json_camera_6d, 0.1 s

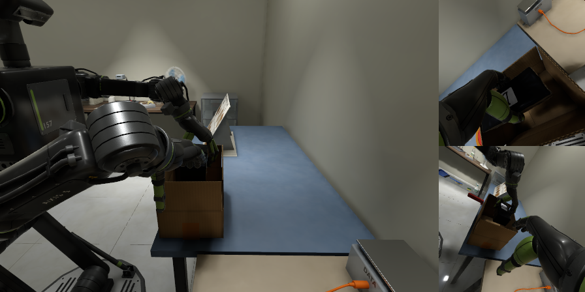R -91 73 462, 1 77 64, 27 -62 74, 96, tips 15 -12 123, 21 105 124, 5 106 125, -13 107 121, -28 104 102. L -73 44 716, -18 91 37, -98 -17 -6, 72, tips 15 -2 125, 20 -89 125, 4 -89 125, -12 -88 122, -28 -102 103. Base. Camera 498, 0 -93 -37
{"right": {"position": [-0.091, 0.073, 0.462], "rotation": [-0.963, -0.167, 0.211, 0.269, -0.620, 0.737], "gripper": 0.096, "thumb": [0.015, -0.012, 0.123], "index": [0.021, 0.105, 0.124], "middle": [0.005, 0.106, 0.125], "ring": [-0.013, 0.107, 0.121], "little": [-0.028, 0.104, 0.102]}, "left": {"position": [-0.073, 0.044, 0.716], "rotation": [-0.004, 0.373, -0.928, -0.984, -0.166, -0.062], "gripper": 0.072, "thumb": [0.015, -0.002, 0.125], "index": [0.020, -0.089, 0.125], "middle": [0.004, -0.089, 0.125], "ring": [-0.012, -0.088, 0.122], "little": [-0.028, -0.102, 0.103]}, "base": [0.000, 0.000, 0.000]}

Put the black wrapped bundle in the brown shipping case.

{"right": {"position": [-0.091, 0.073, 0.462], "rotation": [-0.963, -0.167, 0.211, 0.269, -0.620, 0.737], "gripper": 0.096, "thumb": [0.015, -0.012, 0.123], "index": [0.021, 0.105, 0.124], "middle": [0.004, 0.106, 0.125], "ring": [-0.013, 0.107, 0.121], "little": [-0.028, 0.104, 0.103]}, "left": {"position": [-0.073, 0.081, 0.730], "rotation": [-0.003, 0.374, -0.928, -0.985, -0.163, -0.062], "gripper": 0.057, "thumb": [0.014, -0.039, 0.121], "index": [0.021, -0.066, 0.123], "middle": [0.005, -0.076, 0.124], "ring": [-0.011, -0.080, 0.122], "little": [-0.028, -0.102, 0.103]}, "base": [0.000, 0.000, 0.000]}
